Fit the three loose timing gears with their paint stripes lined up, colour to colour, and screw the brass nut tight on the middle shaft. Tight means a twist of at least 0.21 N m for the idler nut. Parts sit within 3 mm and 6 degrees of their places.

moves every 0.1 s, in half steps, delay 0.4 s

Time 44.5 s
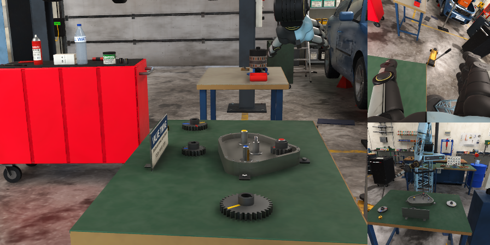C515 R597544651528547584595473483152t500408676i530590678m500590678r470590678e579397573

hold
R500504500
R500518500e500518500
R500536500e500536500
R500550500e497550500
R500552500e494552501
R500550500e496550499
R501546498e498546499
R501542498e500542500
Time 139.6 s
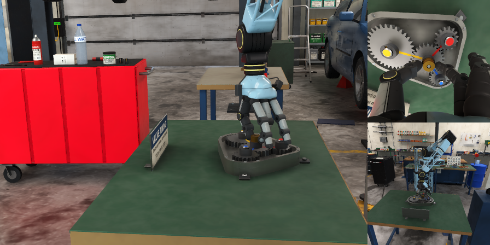C515 R552601577503600495551494414034t500470675i530604672m500527678r470600673e576443511

R501500498500414500500i500505496r500506495e504494498
R501500498501416498500i500505496
R500498500501418498500i500503497r500502499
R500498497500426500500
R500500500500440500500e501490506
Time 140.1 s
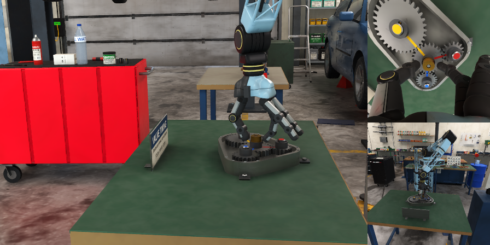C515 R552601577505600498592495461041t500466675i530620661m500531678r470622659e576442510

R503502500500466500500t500504500m500496500
R501500498t500508500m500492500
Rt500511500m500490500
Rt500511500m500489500
Rt500511500m500501500
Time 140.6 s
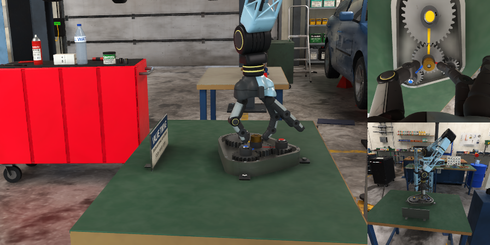C515 R553601577505600502597494524040t500467675i530624657m500530678r470625657e577440512

R500500500500502500500t500508497i500497502m500485494r500498502
Rt500518492i500493506m500468485r500495505
R503502502500504500500t500526487i500492506m500456476r500492507
R502500501500508500500i500492506m500458477r500492507
R500500503500514500500t500527487i500492506m500457477r500492506
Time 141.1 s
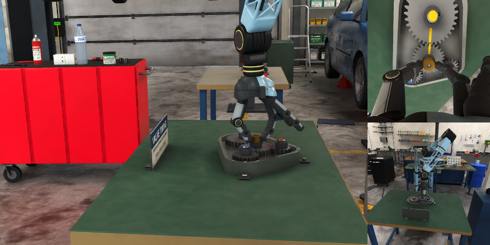C515 R552601577505600502597495525025t500476677i530623658m500524678r470624657e577439511

R500500503500520500500i500492505r500492506
R500498503500526500500i500492505r500493505
R500498503500530500500i500492505r500494504
R501500506500532500500i500492505m500458478r500497502
R501500506500534500500i500492504r500498501e499510492
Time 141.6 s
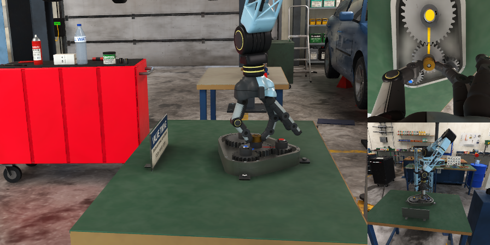C515 R553601576505600501598495517022t500477675i530611667m500522677r470613667e577440511

R500498507500534500500i500491504r500498501
R501498508501532498500
R501498511503532500500i500496502r500496502
R502498514502522501500
Rr500496502
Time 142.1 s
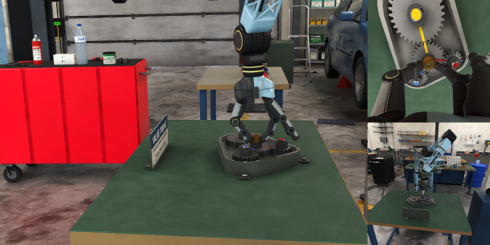C515 R552601575505600499599495490021t500477675i530598674m500521677r470606671e577441510

Rr500496502
hold
Rt500520491m500469485
R503500515t500507497m500489496r500501500
Rt500499500m500500501r500502499
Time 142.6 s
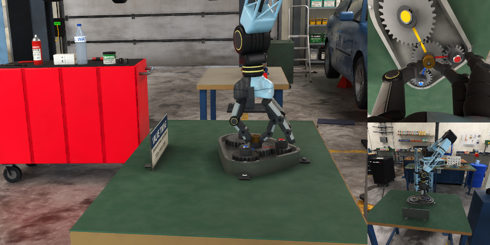C515 R552601575505600498597495476019t500477675i530595676m500519677r470600674e577442510

Rm500501500
R503498510
R500496503t500501500m500498499
R500490500t500499500m500500499
R501476498t500494499i500510495m500505499r500508495
R501458498t500489499i500517491m500511499r500515491
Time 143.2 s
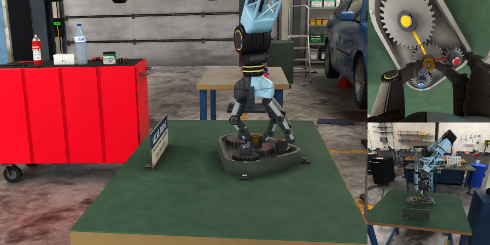C515 R552601577505600499597495476026t500474675i530595676m500524678r470601674e576442510

R502440497500500503500t500486500i500517490m500513500r500515490
R506428499501500506500i500515490m500510501r500513490e541444486
R518418499502500517500t500494501i500512491r500509492e557438468
R531418496504500528500i500509493r500507494e569426469
R538424494506500535500i500507495e573414487
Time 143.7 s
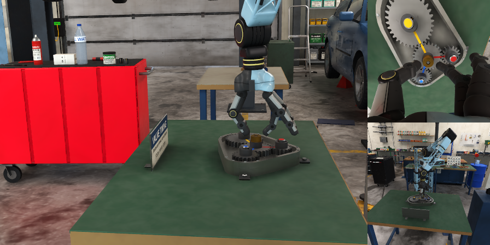C515 R553595577505600499597495476041t500467675i530607670m500531677r470612667e579438510

R535436497506500535500e567422498
R528450499505500529500i500502498e555438504
R524462498503500522500e540460500
R514478498502500514500i500501499e522480497
Ri500503497e508494496
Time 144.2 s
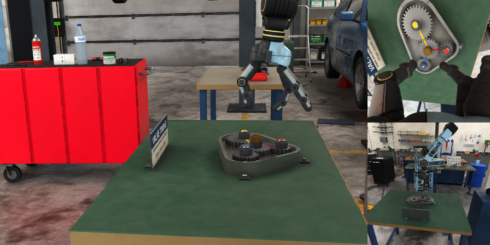C515 R558576576484599502596516476056t500459676i530624658m500538678r470624657e593420505

R497500500500500500500i500503497
Ri500504496
Ri500503497
hold
hold
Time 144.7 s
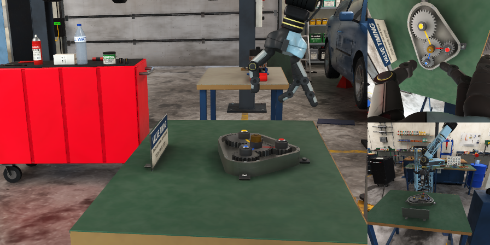C515 R562569576470595504592530476056t500459676i530621660m500538678r470625657e602411505

Ri500503497
hold
Ri500503497
Ri500503497
Ri500503497
Ri500503497
Ri500504496
hold
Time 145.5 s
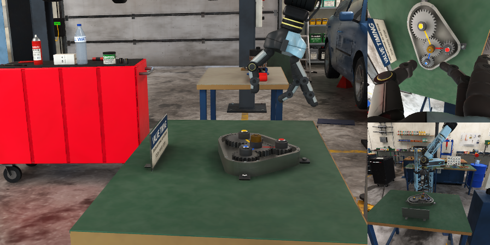C515 R562569576470595504593530476056t500459676i530618663m500538678r470625657e602411505

Ri500506495
hold
hold
Ri500505496
Ri500505496
Ri500505496
